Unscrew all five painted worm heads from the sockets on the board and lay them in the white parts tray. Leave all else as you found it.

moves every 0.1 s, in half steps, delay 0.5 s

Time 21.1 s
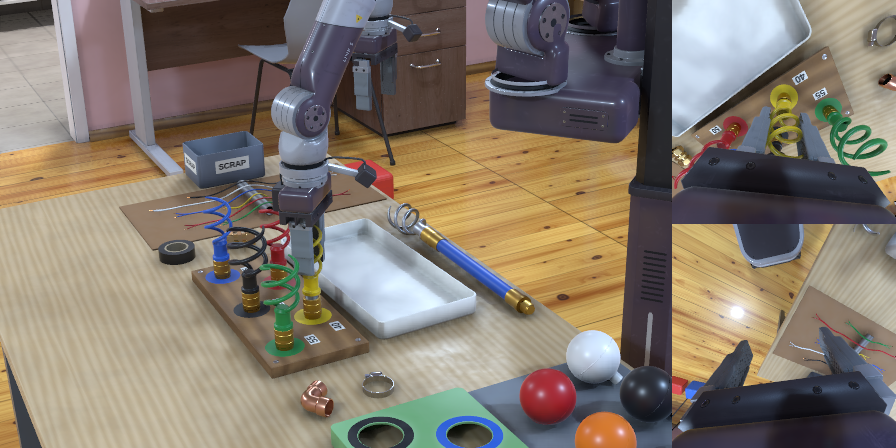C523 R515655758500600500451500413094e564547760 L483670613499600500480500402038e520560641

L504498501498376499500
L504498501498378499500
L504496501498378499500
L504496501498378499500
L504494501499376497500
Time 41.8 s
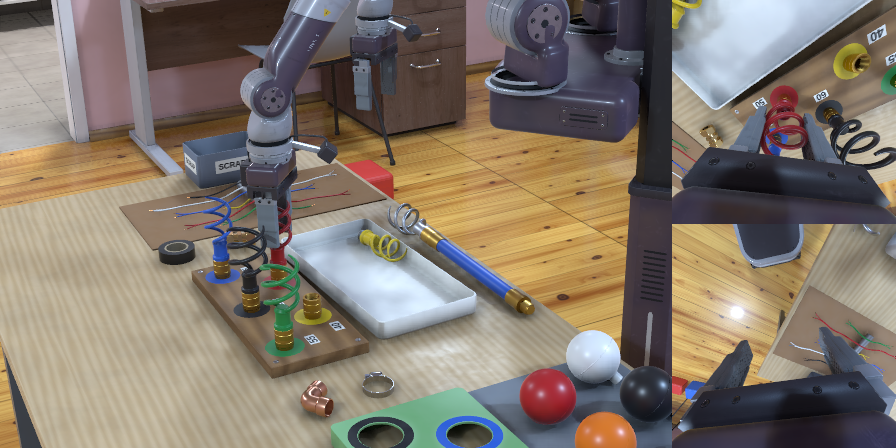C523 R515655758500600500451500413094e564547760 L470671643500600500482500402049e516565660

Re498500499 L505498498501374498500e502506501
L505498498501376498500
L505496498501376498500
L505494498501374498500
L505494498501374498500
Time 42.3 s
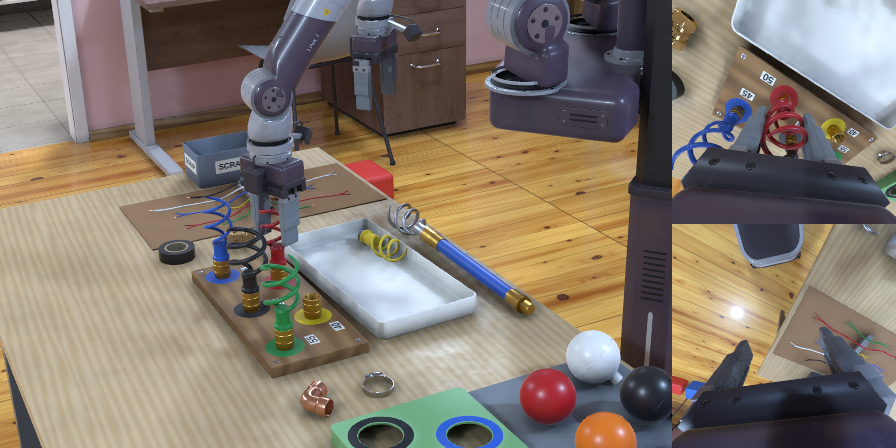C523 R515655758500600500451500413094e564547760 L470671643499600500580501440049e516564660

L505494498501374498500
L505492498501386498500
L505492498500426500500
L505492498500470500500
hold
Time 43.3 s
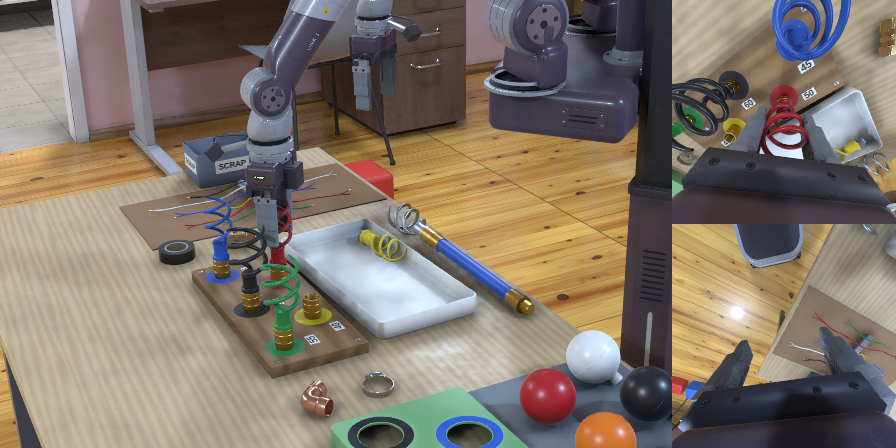C523 R515655758501600500451500413094e564547760 L470671643500600500532500595049e516564660

L501498503500618500500
L503498503502624501500
L504498501502624501500
Re500498500 L503498499500624500500e502508501
L502498501500622500500
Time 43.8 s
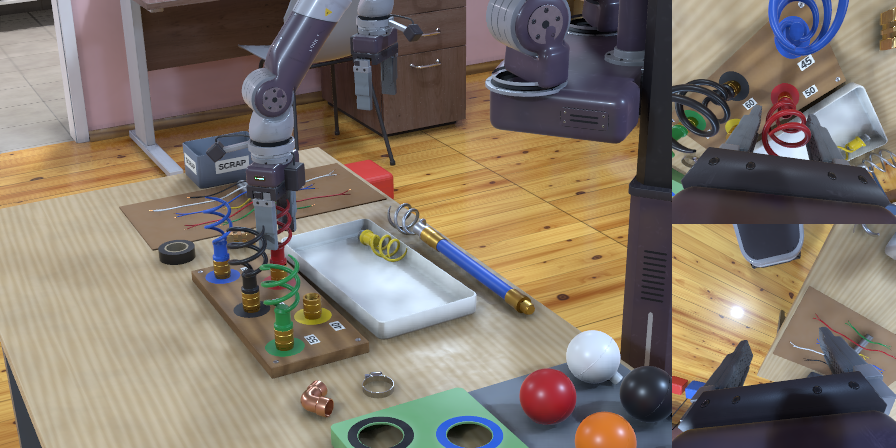C523 R516655758500600500451500413094e564547760 L470671642500600500544500590061e516564660

L502496501500622500500
L502496501502622501500
L504498501502622501500
L504498501500622500500
L502496501500620500500
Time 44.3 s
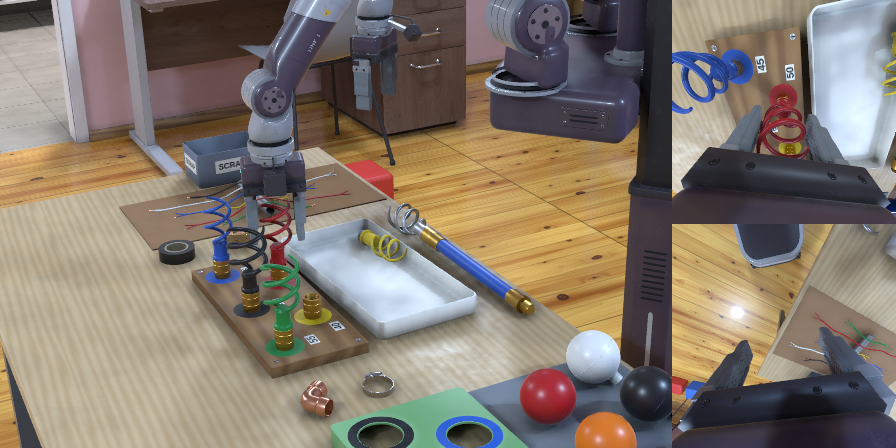C523 R515655758500600500451500413094e564547760 L470672642500600500600500501061e516565660

L502496501500624500500
L504498501500622500500
L504498501500622500500
L502498501500622500500
L502498501500622500500
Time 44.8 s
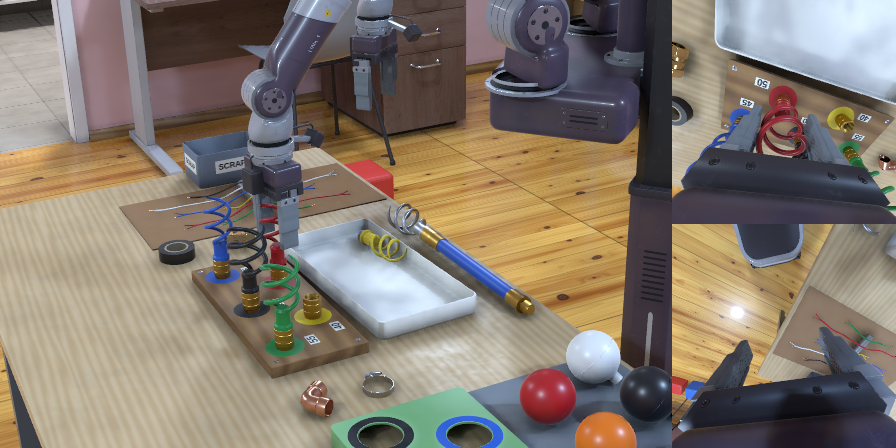C523 R515655758500600500451500413094e564547760 L470672643500600500545501411061e516565660

L502498501502622501500
L502498501502624501500
Re498498499 L504498499499624502500e506506502
L504498501499624502500
L504496501500622500500
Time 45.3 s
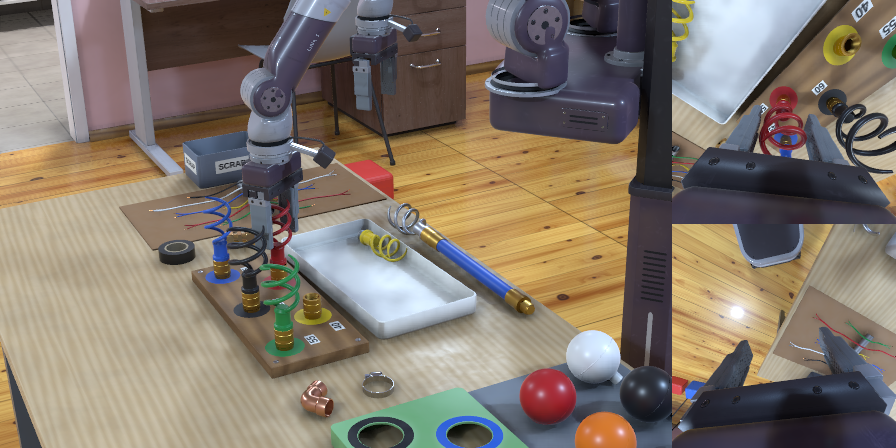C523 R515655758500600500451500413094e564547760 L470671643500600500439500420061e516564660

L502496501502620501500
L502498501502614501482
L502498501500570500500
L502498501499516502500
L505496498499452502500
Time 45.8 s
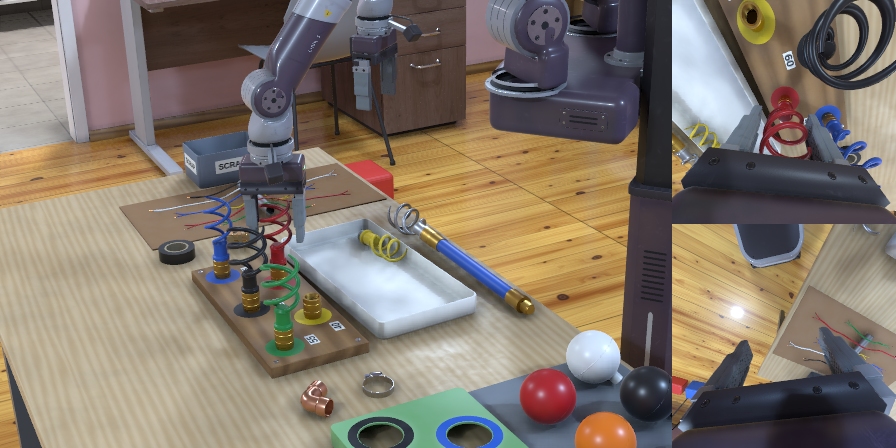C523 R515655758500600500451500413094e564547760 L470672643500600500402500520061e516565660

L505496498500402500500
L505496498500378500493
L505496498498374499500
L505496498498376499500
L504496499500376500500
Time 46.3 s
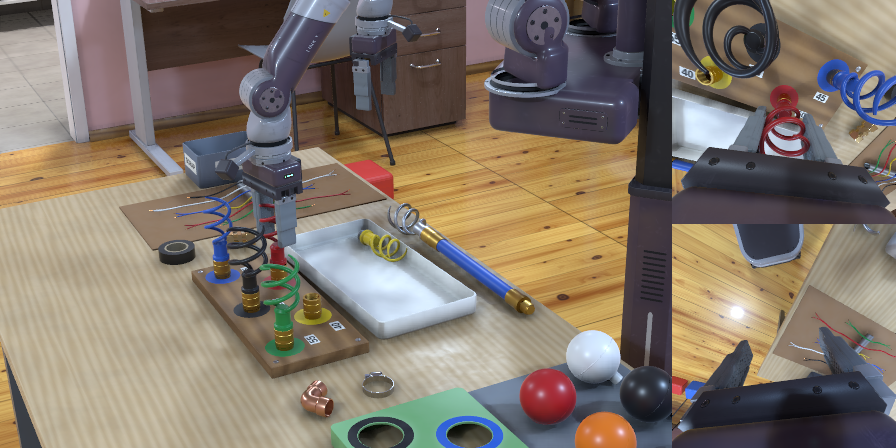C523 R515655758500600500451500413094e564547760 L470672643500600500441500580049e516565660

L504496499501376498500
L504496499501374498500
L504496499500376500500
L505496498500376500500
L505496498500374500500
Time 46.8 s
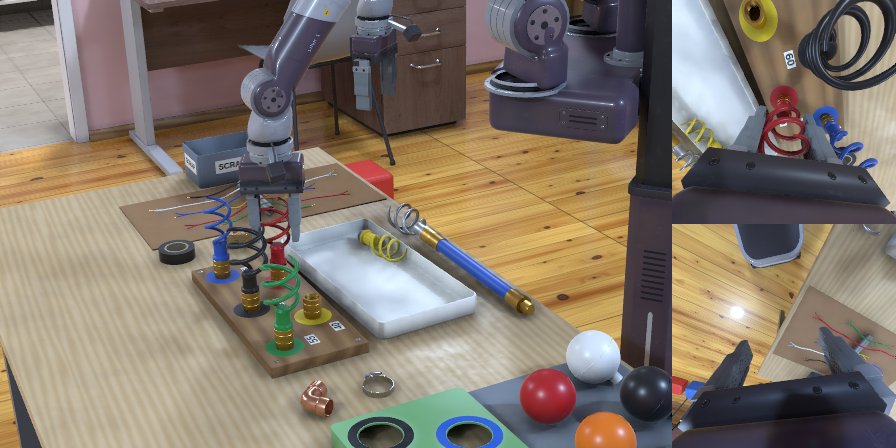C523 R515655758500600500451500413094e564547760 L470671643499600500400499494049e516564660

Re498500499 L503496497500376500500e503506499
L503496497500378500500
L503496497500376500500
L503496497500374500500
L503496497500376500500
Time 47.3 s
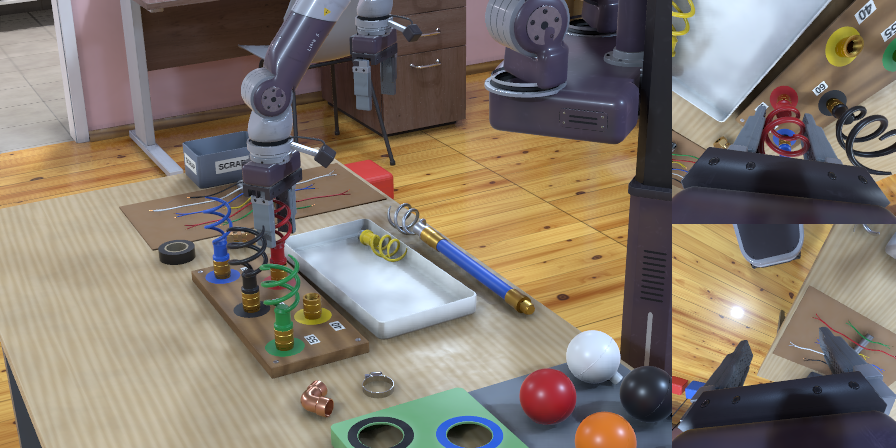C523 R515655758500600500451500413094e564547760 L470671643499600500462500408049e516564660

L503496497498376499500
L503496497498374499500
L504494495498376499500
L506492496500376500500
L506492496500374500500
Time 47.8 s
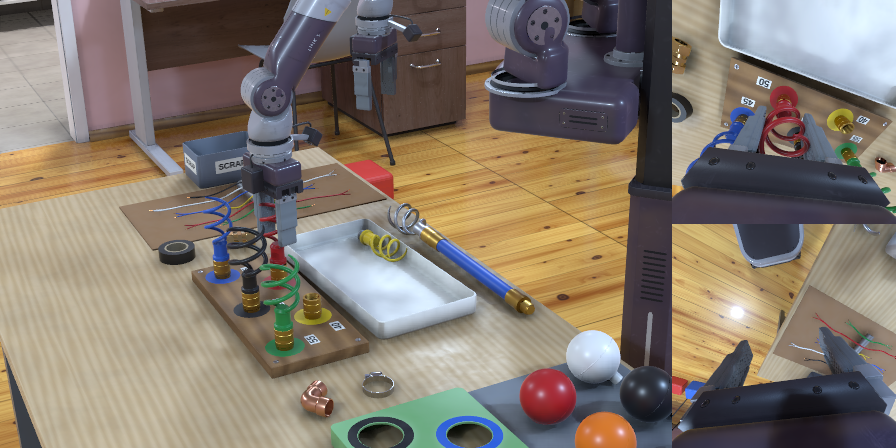C523 R515655758500600500451500413094e563547760 L470671643500600500566501425049e516565660

L506490496500374500500
L505490498500374500500
L505490498500384500500
L505490498500426500500
hold
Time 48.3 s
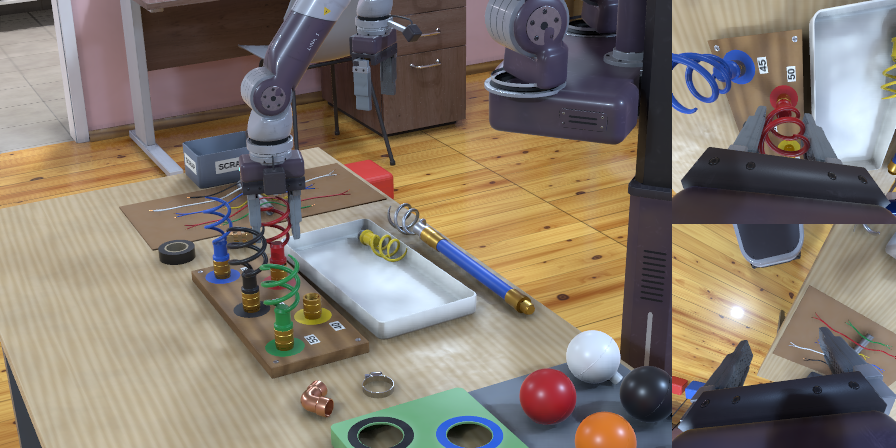C523 R515655758501600500451500413094e564547760 L470671643499600500597501525049e516564660

hold
hold
L505494498502498501512
L505496498502506501500
L505496498502548501500
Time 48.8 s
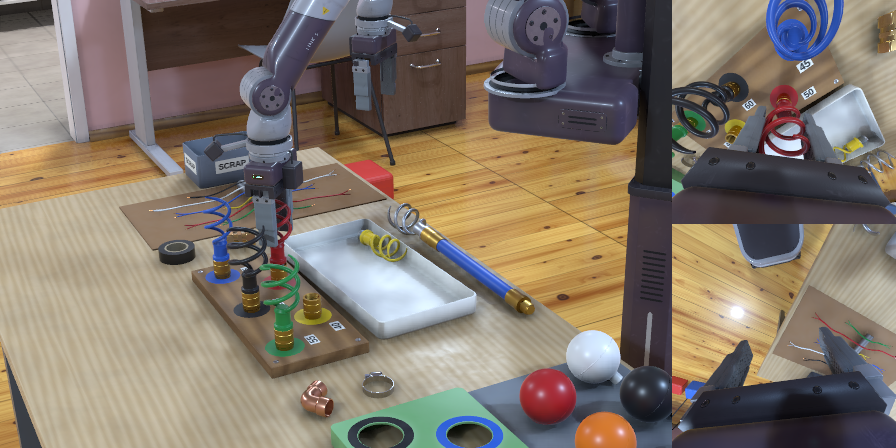C523 R515655758500600500451500413094e564547760 L470671643500600500533500594049e516564660

L503498499500594500500
Re498500499 L502500501500618500500e504508501
L501500503502622501500
L501496503502622501500
L502496501500622500500
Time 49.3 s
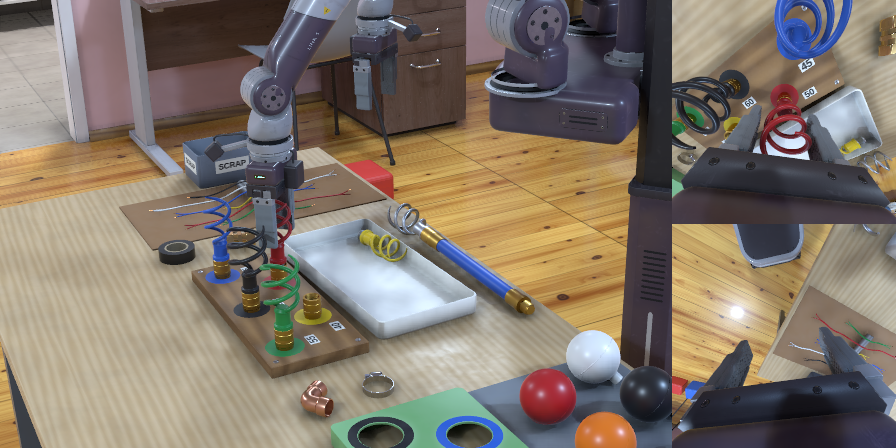C523 R516655758500600500451500413094e564547760 L470671642500600500536500593061e516564660

L502498501500622500500
L504498501502624501500
L504498501502622501500
L503498499500622500500
L502498501500622500500
